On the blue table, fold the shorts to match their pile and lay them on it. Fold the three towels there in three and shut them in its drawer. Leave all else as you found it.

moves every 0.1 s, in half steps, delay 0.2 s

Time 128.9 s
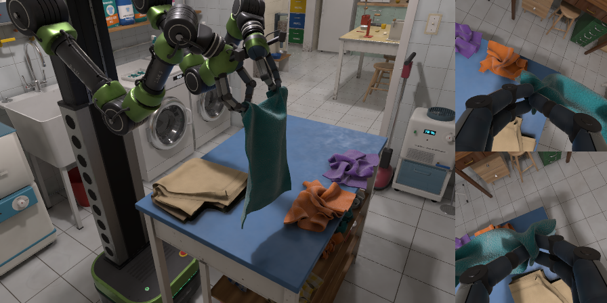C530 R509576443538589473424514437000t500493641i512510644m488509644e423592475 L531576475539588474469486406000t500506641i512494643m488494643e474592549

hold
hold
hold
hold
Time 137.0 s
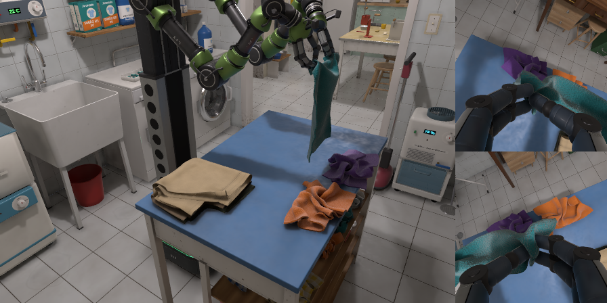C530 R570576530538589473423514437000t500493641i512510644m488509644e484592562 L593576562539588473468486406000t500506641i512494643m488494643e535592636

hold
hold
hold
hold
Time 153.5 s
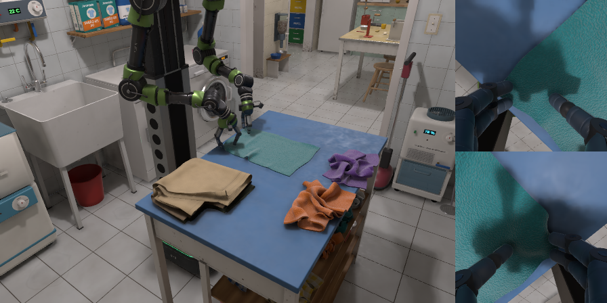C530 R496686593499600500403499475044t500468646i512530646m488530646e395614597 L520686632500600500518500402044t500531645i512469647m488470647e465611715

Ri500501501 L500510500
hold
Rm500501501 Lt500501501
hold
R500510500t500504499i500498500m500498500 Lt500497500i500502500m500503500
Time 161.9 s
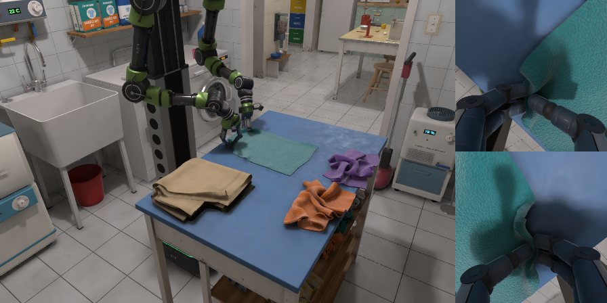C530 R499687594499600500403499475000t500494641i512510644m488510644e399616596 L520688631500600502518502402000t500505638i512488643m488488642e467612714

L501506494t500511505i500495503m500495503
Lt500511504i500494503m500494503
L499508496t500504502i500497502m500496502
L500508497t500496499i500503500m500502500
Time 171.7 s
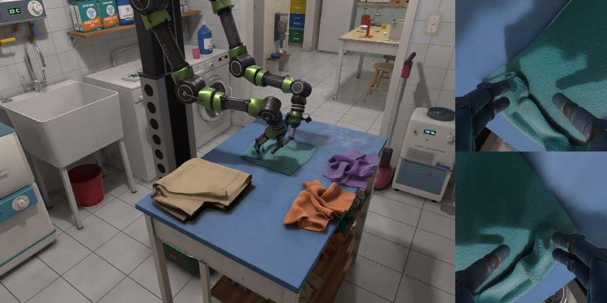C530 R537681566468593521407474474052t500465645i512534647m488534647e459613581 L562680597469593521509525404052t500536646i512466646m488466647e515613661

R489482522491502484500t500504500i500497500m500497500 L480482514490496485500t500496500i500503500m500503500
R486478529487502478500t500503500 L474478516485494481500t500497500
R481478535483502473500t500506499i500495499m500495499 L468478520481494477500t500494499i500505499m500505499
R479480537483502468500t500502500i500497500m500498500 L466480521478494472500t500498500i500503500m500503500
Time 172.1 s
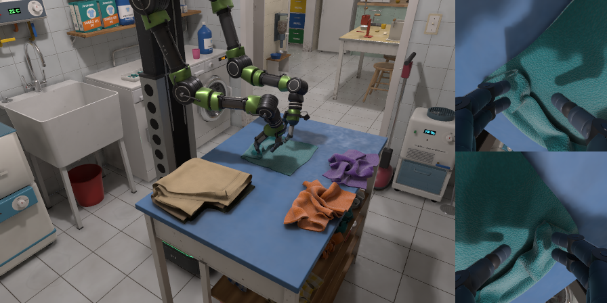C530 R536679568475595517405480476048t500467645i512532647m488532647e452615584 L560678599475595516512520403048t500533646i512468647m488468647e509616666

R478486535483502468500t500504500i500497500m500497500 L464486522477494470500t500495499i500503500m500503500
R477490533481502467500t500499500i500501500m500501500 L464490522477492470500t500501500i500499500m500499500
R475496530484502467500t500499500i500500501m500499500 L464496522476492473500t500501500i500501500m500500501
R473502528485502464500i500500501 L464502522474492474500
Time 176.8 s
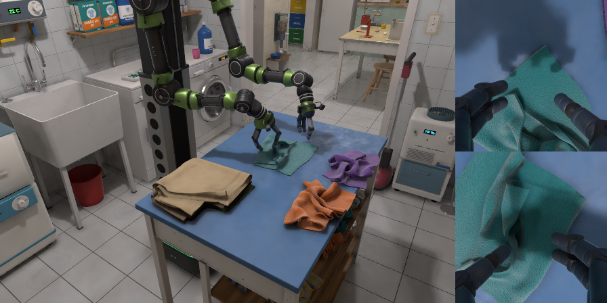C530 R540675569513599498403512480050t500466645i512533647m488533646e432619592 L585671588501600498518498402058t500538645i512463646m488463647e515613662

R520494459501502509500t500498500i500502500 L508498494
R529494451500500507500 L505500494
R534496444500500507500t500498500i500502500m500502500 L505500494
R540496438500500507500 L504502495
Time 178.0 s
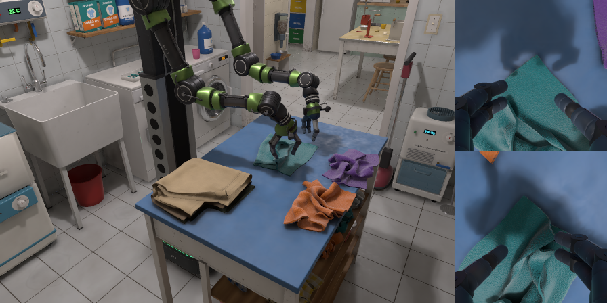C530 R555672545499600500402499482057t500462645i512537646m488537646e459612579 L589672585500600500518500402058t500538645i512463646m488463646e520610658

hold
hold
R501504502500496500500t500499500i500501500m500501500 L497506500500502500500t500501500i500499500m500499500
R506512498500492500500t500498500i500502500m500502500 L495512496500506500500t500502500i500498500m500498500
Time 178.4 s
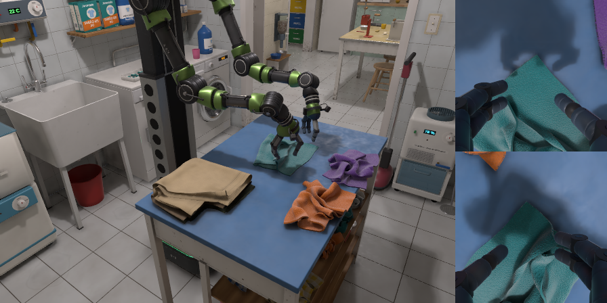C530 R556672543499600500402499481057t500462645i512537646m488537646e460612578 L589672585500600500518500402058t500538645i512463646m488463646e520610658

R509520496500484500500 L495522493500510500500
R513528494500478500500t500497500i500503500m500503500 L496530491502514499500t500502500i500497500m500497500
R513534494500472500500i500502500 L496538491503518500500m500498500
R511538495500470500500i500502500 L496540491503520500500t500502500m500498500
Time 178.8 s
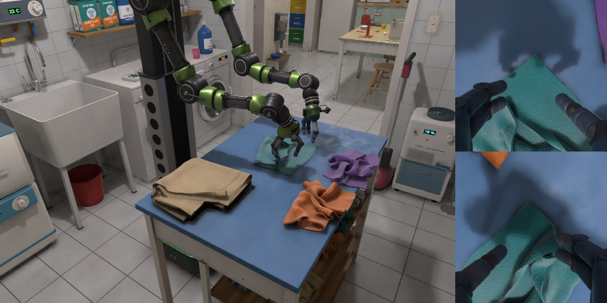C530 R556674543499600500403499478060t500461645i512538646m488538646e462611577 L589674584500600500515500401061t500540645i512462646m488462646e520610658

R507540495500474500500 L495542493503518500500
R502542499500478500500 L496542498502516499500
R498540501500486500500 L497538500
R495538503 L498534501
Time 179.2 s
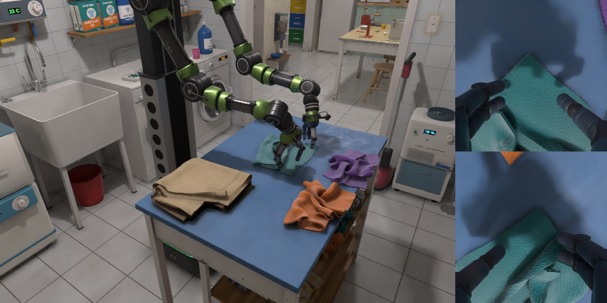C530 R559681542499600499408499461064t500459645i512540646m488540646e467607573 L588681583500600502504502400065t500542645i512460646m488460646e524608655

R495530503 L498526501
R495522503m500501501 L498518501
R495516503
Rt500499501m500502502 Lt500501501
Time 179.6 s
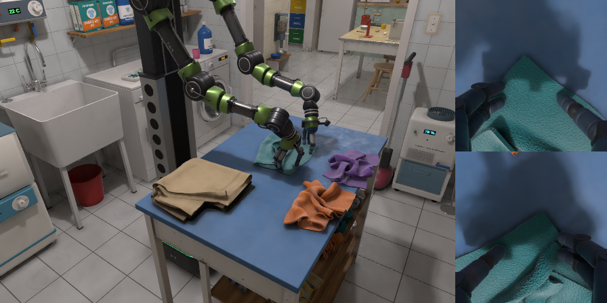C530 R559686542499600499410498457064t500459645i512541646m488540645e469606572 L588687582500600502501502400065t500541645i512459646m488459646e525607654

L500510503501500502500
hold
Lt500502501i500500501
Rt500499500
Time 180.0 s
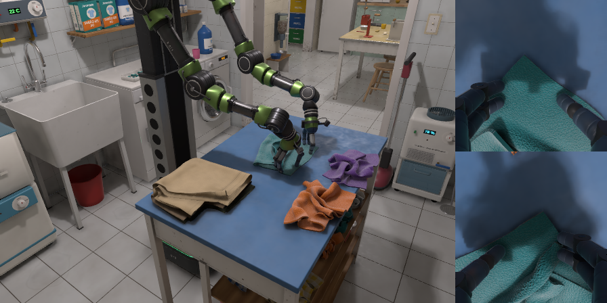C530 R559686542498600499410498457065t500458646i512541646m488540645e470606572 L588687582500600501501501400065t500541645i512459646m488459646e525606653

Rt500503499i500498500m500498501 L498510501t500497500i500502500m500502500
R497514502t500509499i500493500m500493501 Lt500491499i500507499m500507500
R498514504t500518497i500486499m500486500 L499512498t500481497i500514498m500514499
R499512506t500528493i500478496m500477497 L497510500t500471492i500523496m500523496
R502512506t500529490i500477494m500472495 L497510500t500469490i500524495m500525494
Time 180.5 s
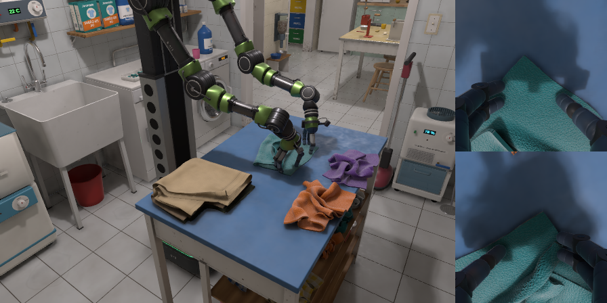C530 R559686542498600499410498457058t500463645i512537646m488540645e470606572 L588687582500600501501501400059t500538645i512462646m488461646e526606653

Rt500518495i500484496m500478497 L496508498t500481494m500519496
R505508507t500505499i500494499m500489500 L498504497t500494499i500507499m500508499
Rt500491505i500506503m500504504 L497502495t500509505i500495503m500496503
R502504506t500482507i500513504m500512505 L497500495t500518508i500488505m500488505
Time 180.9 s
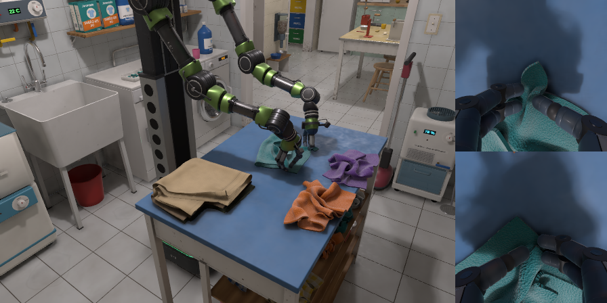C530 R559687542498600499410498457004t500492637i512513641m488514640e470606572 L588688581500600502501502400004t500507637i512486641m488486641e526606652

R502506506t500481507i500514504m500514506 L497502495t500520507i500486504m500486504
R502508506t500488504i500507502 L498506497t500515505i500489504m500489504
R502508506t500492503i500502501m500513506 L498508497t500512504i500492503m500492503
R502508506t500499501i500499500m500501501 L498510497t500502502i500500501m500499501
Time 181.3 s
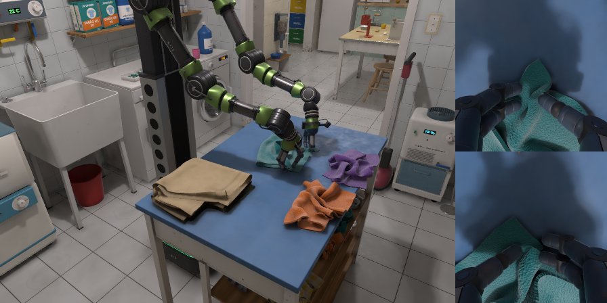C530 R560687543499600499410498457025t500478644i512524645m488517642e471605572 L588687580500600502501502400023t500519643i512479645m488479645e526605652

R505508507t500507499i500493499m500491498 L496512498t500493499i500507499m500506499
Rt500517494i500486496m500483495 L496512498t500483494i500515496m500515496
R502508506t500526488i500478493m500476492 L496512498t500474488i500523492m500523492
R501506504t500525487i500479492m500478491 L496508498t500475487i500522491m500523491
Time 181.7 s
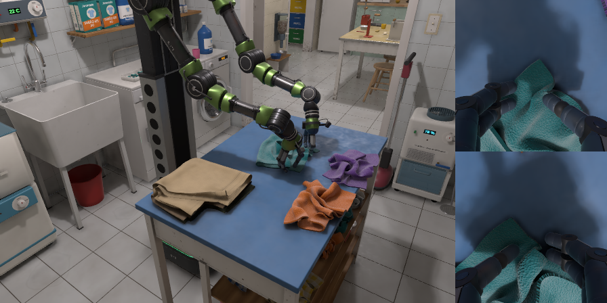C530 R561687543500600499410499457029t500478644i512525646m488524646e471605572 L588687579500600502501502400030t500522644i512475646m488475646e527605651

R501500504t500515494i500486496m500485495 L495504496t500485493i500514495m500515495
R501500504t500512495 L495502496t500488495
R502500506t500510497i500492498m500486496 L495502496t500489496i500512497m500512497
R503500505t500514493i500489495m500482493 L495504496t500485492i500516494m500515494
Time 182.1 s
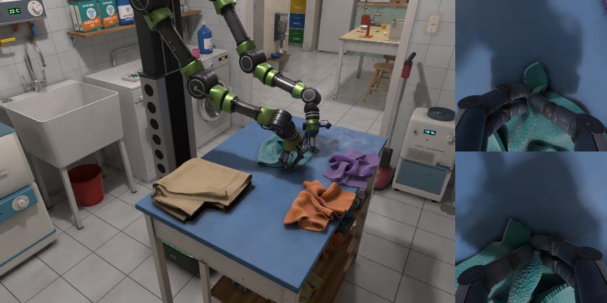C530 R562688544499600499410499457000t500495638i512508642m488512643e472605572 L589688579500600502501502400000t500505638i512489642m488490642e527604650

R503502505t500514493i500489495m500482493 L497504495t500483491i500517493m500516493
R505502504t500517490i500486493m500479491 Lt500482490i500517492m500517492
R505502504t500518490 L497506495
Rm500478491 Li500518492
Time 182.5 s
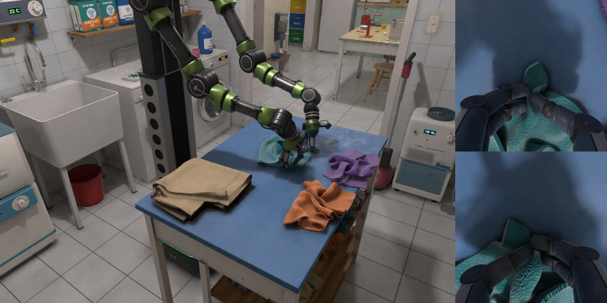C530 R562688544499600499410499457000t500495639i512507643m488512644e473604572 L588687578500600502501502400000t500505639i512490643m488490643e527604650

Ri500487494
Rt500519489i500486493m500478490 Lt500482490
Rm500477490
L497506500m500518493
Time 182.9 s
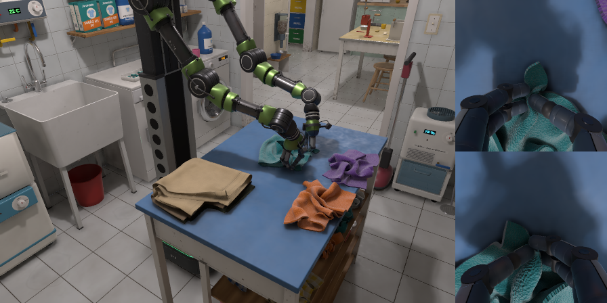C530 R563688545499600499410498457000t500495640i512506642m488512645e474604572 L588687577500600502501502400000t500505640i512490644m488490643e528603649

Lm500518492
R501504502
Lt500481489m500519492
hold
Li500519492
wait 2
R497494502 L497498502i500519491m500519491
R497484502 L495488503
R495468503i500486493 L493472505
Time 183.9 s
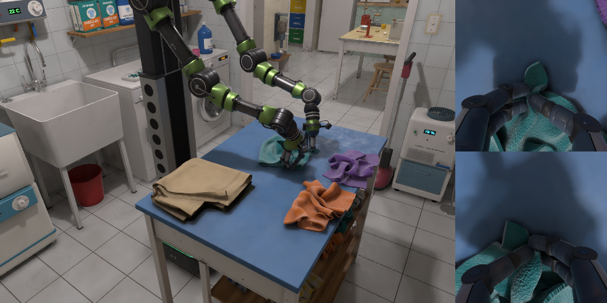C530 R563688545499600499410498457000t500495640i512506642m488512645e474603572 L588687577500600502501502400000t500505640i512490644m488490644e528603649

R492452503t500520488m500477489 L493456507t500480488
R489440505 L491440509497500500500i500519491
R486434505t500518489 L491434511m500519491
R489432505m500476488 L492430510
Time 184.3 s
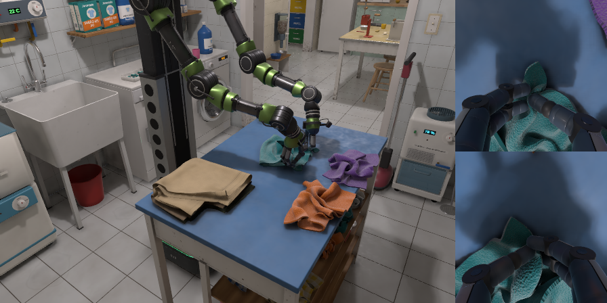C530 R563684545499600499410499457000t500497639i512503641m488511645e471605573 L588684577500600502501502400000t500505640i512491644m488490644e526605651

R490432502 L494430509
R492432503 L493430507
R492432503 L493432507498500501500
R491436504 L493436507
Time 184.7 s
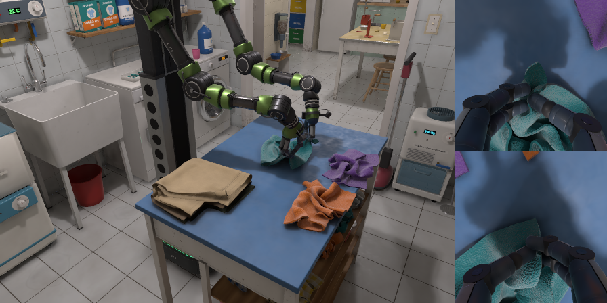C530 R561673545499600499410499457000t500498639i512502641m488511645e468608575 L587673579500600501501501400000t500505640i512491644m488491644e523608654

R491442504 L493442507
R492454503 L493454507
R494466502 L495466506
R496478501 L498480504
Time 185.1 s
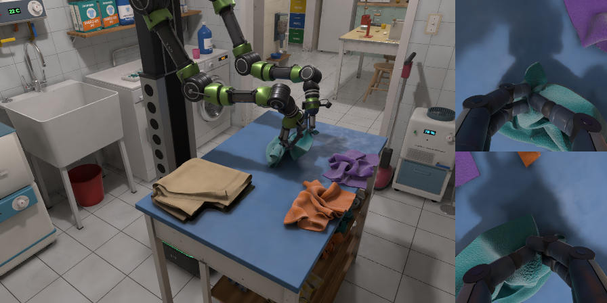C530 R560663546499600499410499457000t500498639i512502641m488511645e466609575 L586662580500600500501500400000t500505640i512491644m488491644e521609655

hold
R498496501 L498494501
hold
hold
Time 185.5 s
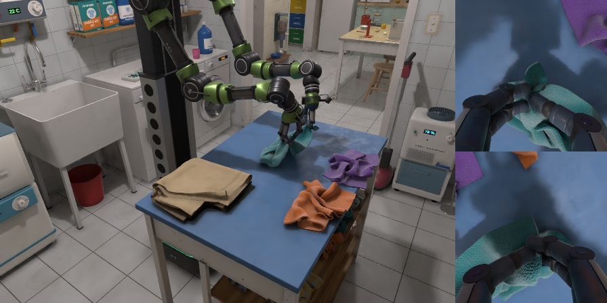C530 R559658546499600499410499457000t500498639i512502641m488511645e466609575 L586658580500600500501500400000t500505640i512491644m488491644e521609656

hold
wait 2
R496490501 L497488502499500498500
R494478502499500498500 L495476503
R490462502498500497500 L493458507498502497500
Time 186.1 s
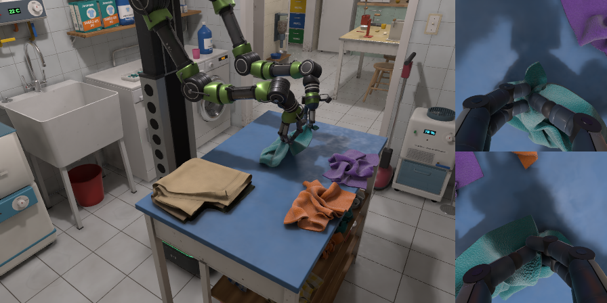C530 R560658546499600499410499457000t500498639i512502641m488511645e466609575 L586658580500600500501500400000t500505640i512491644m488491644e521609656

R487450502497498495500 L491444511498502497500
R484438501497498495500 L489430512497504495500m500519491
R484430501497498495500 L490420514497504495500
R484426501497498495500 L489416512495504493500
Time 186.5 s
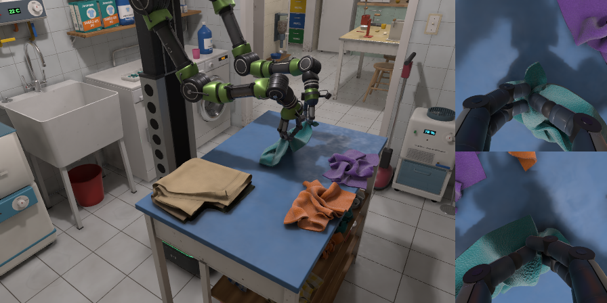C530 R559653546500600498410499457000t500498639i512502641m488511645e465609576 L585653581501600499500499400000t500505640i512491644m488491644e520610657

R484424501495498493500 L489414512495504493500
R487422502495498493500 L491414511495504493500
R487422502495498493500 L491414511497504495500
R488420501497496495500 L492414510497504495500
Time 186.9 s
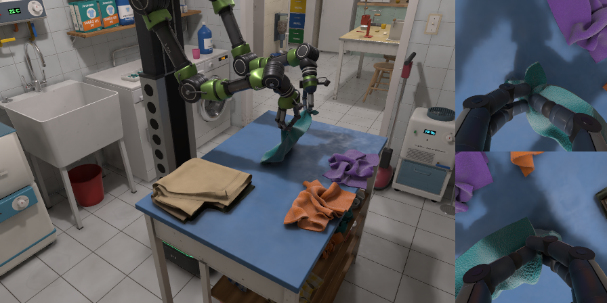C530 R556640546504600496411502455000t500498639i512502641m488511645e463610576 L584638583505600496497496400000t500506640i512491644m488491644e520610658

R490420500497498495500 L494414509495502493500
R493418500495498493500 L496414508496502491500
R494418499493500490500 L496412508495502489500
R493418500492500489500 L495412506495502489500
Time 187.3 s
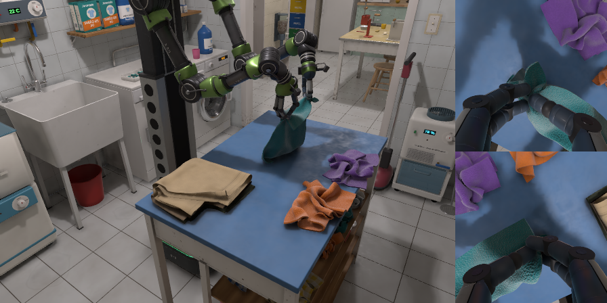C530 R555627546508599494411504454000t500498639i512502641m488511645e464609575 L583624585509599494495494400000t500506640i512491644m488491644e521609656

R493418500492500489500 L495414506493502490500
R493416500492500489500 L495414506493502490500
R494416499492500489500 L495414506492504489500
R494414499492500489500 L496414505492504489500
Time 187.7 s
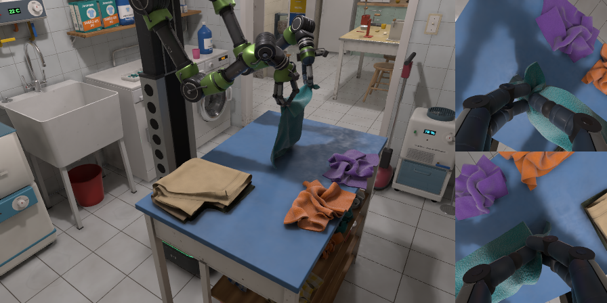C530 R554614545514598489412508454000t500498639i512502641m488511645e466608575 L582610585515598490494491401000t500506641i512491644m488491644e523608654

R496416501493500490500 L496414505492502489500m500519491
R496420501493500490500 L496418505493502490500
R496428501494500492500 L496428505496502491500
R496442501495500493500 L497442502497502492500
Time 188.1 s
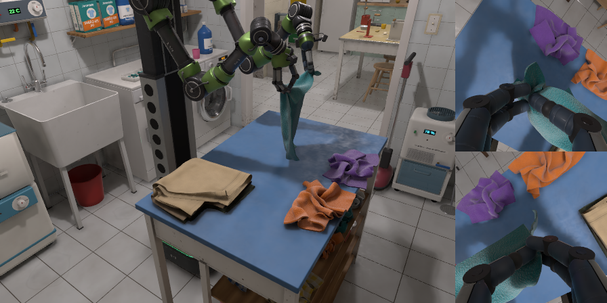C530 R554602545520597485412511453000t500498639i512502641m488511645e469607573 L582597586520597486492487401000t500506641i512491644m488491644e526606652

R497454502497500495500 L497458502497500495500
R497474502498500497500 L498474501498500497500
R498486501
hold
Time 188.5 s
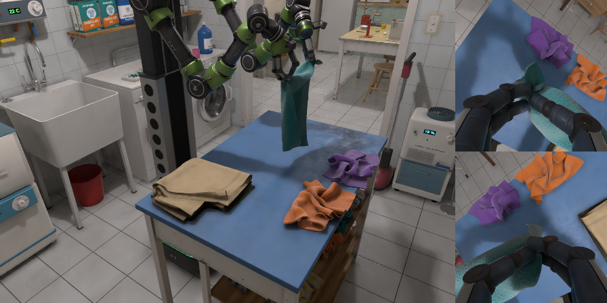C530 R553592545524596483413513453000t500498639i512502641m488511645e472604572 L582587586525595483490485402000t500506641i512491644m488491644e529603649

hold
hold
hold
hold
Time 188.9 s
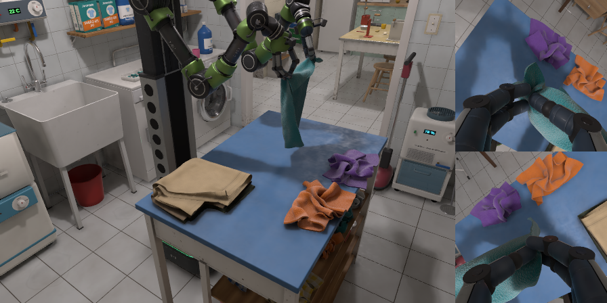C530 R554590545524595482413513453000t500498639i512502641m488511645e473604572 L582586586525595483490485402000t500506641i512491644m488491644e529603649

hold
hold
hold
hold
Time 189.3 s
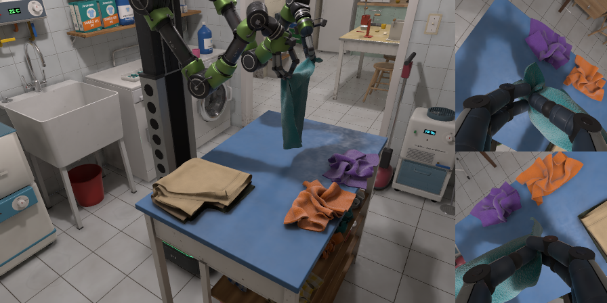C530 R554590545524595482413513453000t500498639i512502641m488511645e473604571 L582586586525595483490485402000t500506641i512491644m488491644e529603649

hold
hold
hold
hold
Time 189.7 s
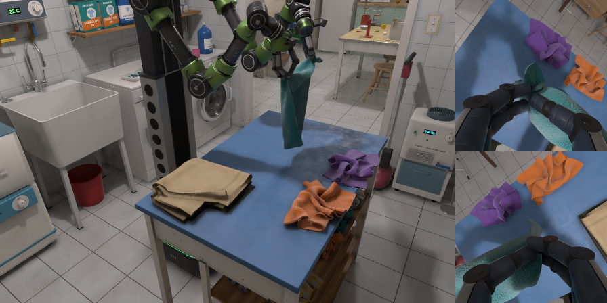C530 R554590545524595482413513453000t500498639i512502641m488511645e473604571 L582586586525595483490485402000t500506641i512491644m488491644e529603649

hold
hold
hold
hold
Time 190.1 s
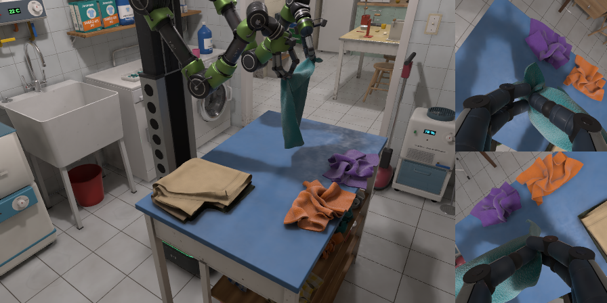C530 R554590545524595482413513453000t500498639i512502641m488511645e473604571 L582586586525595483490485402000t500506641i512491644m488491644e529603649

hold
hold
hold
hold
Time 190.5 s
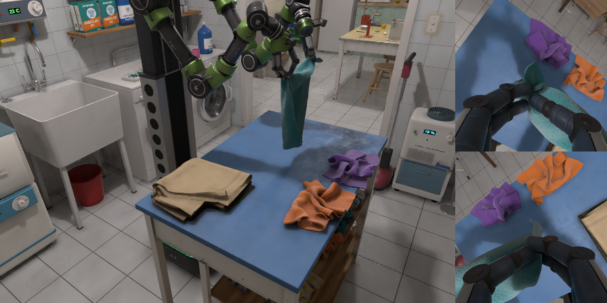C530 R554590545524595482413513453000t500498639i512502641m488511645e473604571 L582586586525595483490485402000t500506641i512491644m488491644e529603649

hold
hold
hold
hold
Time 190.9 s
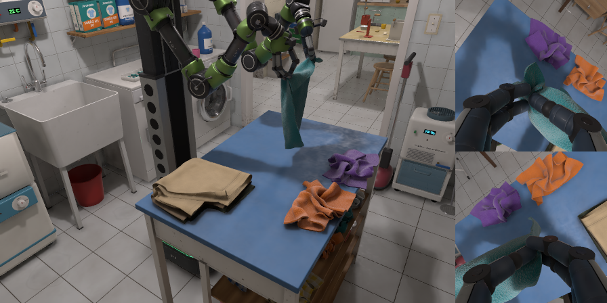C530 R554590545524595482413513453000t500498639i512502641m488511645e473604571 L582586586525595483490485402000t500506641i512491644m488491644e529603649

hold
hold
hold
hold
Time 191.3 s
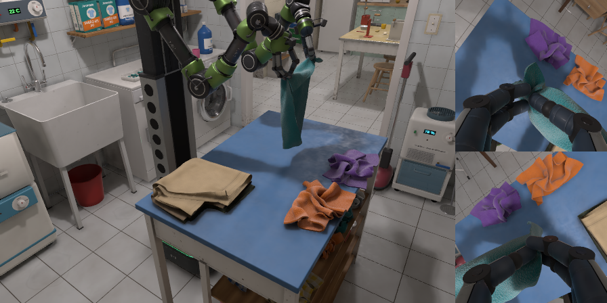C530 R554590545524595482413513453000t500498639i512502641m488511645e473604571 L582586586525595483490485402000t500506641i512491644m488491644e529603649

hold
hold
hold
hold
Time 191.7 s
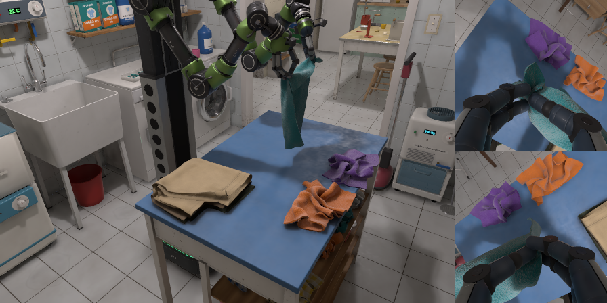C530 R554590545524595482413513453000t500498639i512502641m488511645e473604571 L582586586525595483490485402000t500506641i512491644m488491644e529603649

hold
hold
hold
hold
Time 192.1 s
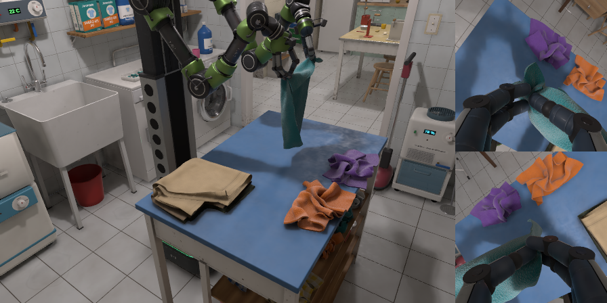C530 R554590545524595482413513453000t500498639i512502641m488511645e473604571 L582586586525595483490485402000t500506641i512491644m488491644e529603649

hold
hold
hold
hold
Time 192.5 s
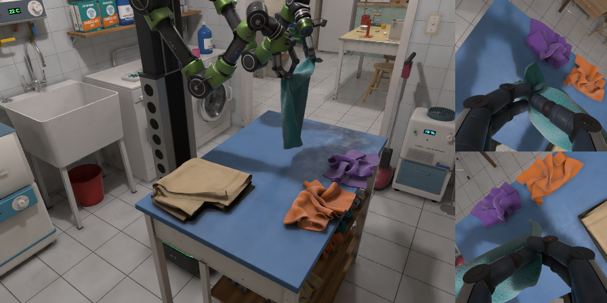C530 R554590545524595482413513453000t500498639i512502641m488511645e473604571 L582586586525595483490485402000t500506641i512491644m488491644e529603649

hold
hold
hold
hold
hold
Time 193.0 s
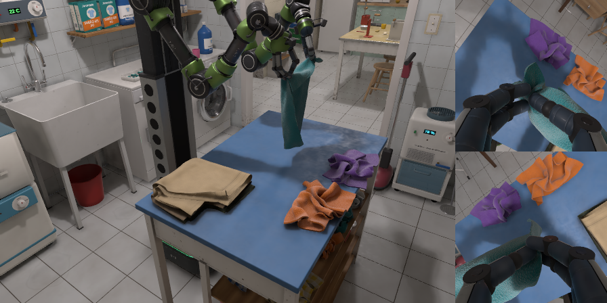C530 R554590545524595482413513453000t500498639i512502641m488511645e473604571 L582586586525595483490485402000t500506641i512491644m488491644e529603649

hold
R488498514 L489498512
R480498527 L480498527499500498500
R467500543499500498500 L468500545
R459502553 L461500556
R455504561499500498500 L457502564499500498500
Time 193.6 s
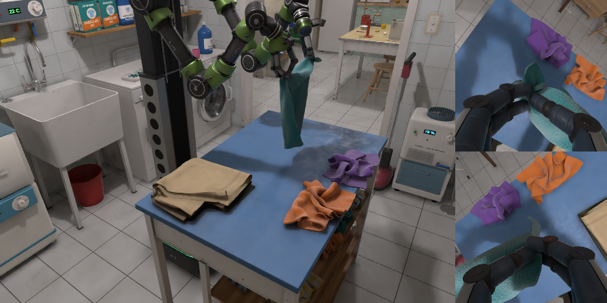C530 R551590548525595482413514453000t500498639i512502641m488511645e471605573 L580586589526595482490484402000t500506641i512491644m488491644e528604651

R456506563499500498500 L458504566
R460510558 L462508561499500498500
R465512551499500498500 L469510553
R473514541 L477512543
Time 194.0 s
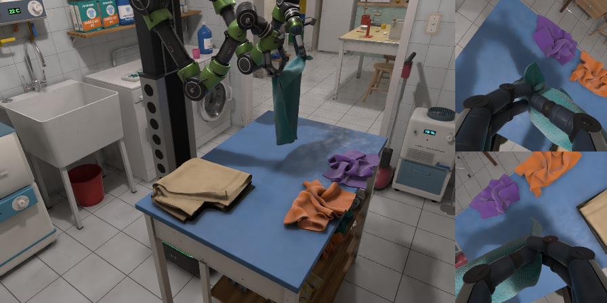C530 R545591557526595481413514452000t500498639i512502641m488511645e467608577 L574586598527595482490484402000t500506641i512491644m488491644e525608655

R478514535499500498500 L481512535499500498500
R484518526 L486514525
R490520517 L490516517
R499526506501500502500 L497522507501500502500
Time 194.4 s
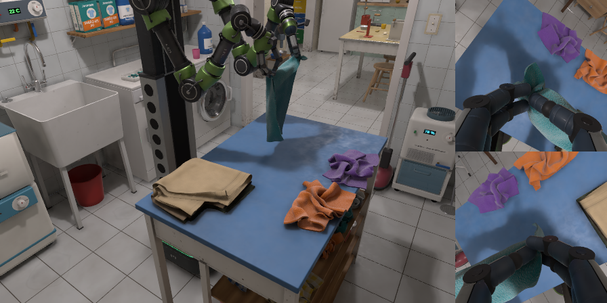C530 R541593563526594481413515453000t500498639i512502641m488511645e462612582 L570588605527594481490483402000t500506641i512491644m488491644e520611661

R507532495502500503500 L508530497503500505500
R518540487505500507500 L520540486505500507500
R525544480505500507500 L528546481506500508500
R533544477505500507500 L531546478507500507500
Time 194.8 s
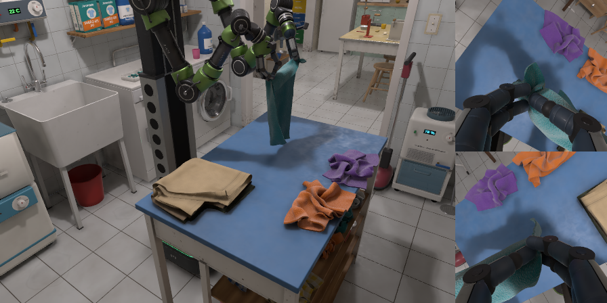C530 R541599564525595481413514453000t500498639i512502641m488511645e458613584 L571593606526595482490484402000t500506641i512491644m488491644e518613664

R534540476505500507500 L534540476505500507500
R536534475506500505500 L534532476505500507500
R535528473506500505500 L536528475503500505500t500479487i500519490
R537524472505500507500 L539524472503500505500
